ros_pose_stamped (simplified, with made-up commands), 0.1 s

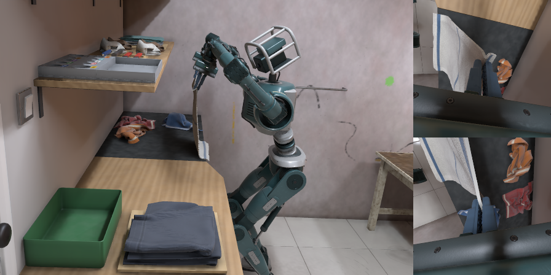R 407 -160 1176, 36 0 -93, 93 1 36, 4. L 403 77 1163, 36 0 -93, 93 1 36, 5. Base. Camera 438 1941 1516, -5 -95 -31, -100 3 6
right_pose: {position: {x: 0.4067, y: -0.1602, z: 1.1757}, orientation: {x: 0.693, y: 0.698, z: 0.129, w: 0.128}}
right_gripper: {position: 0.0039}
left_pose: {position: {x: 0.4031, y: 0.0767, z: 1.1634}, orientation: {x: 0.692, y: 0.699, z: 0.127, w: 0.129}}
left_gripper: {position: 0.0048}
base: {forward: 0.0000, left: 0.0000, turn_left: 0.000}

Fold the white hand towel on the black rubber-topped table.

right_pose: {position: {x: 0.4371, y: -0.1601, z: 1.1526}, orientation: {x: 0.691, y: 0.696, z: 0.140, w: 0.139}}
right_gripper: {position: 0.0066}
left_pose: {position: {x: 0.4321, y: 0.0771, z: 1.1403}, orientation: {x: 0.690, y: 0.696, z: 0.139, w: 0.139}}
left_gripper: {position: 0.0066}
base: {forward: 0.0000, left: -0.0001, turn_left: 0.000}
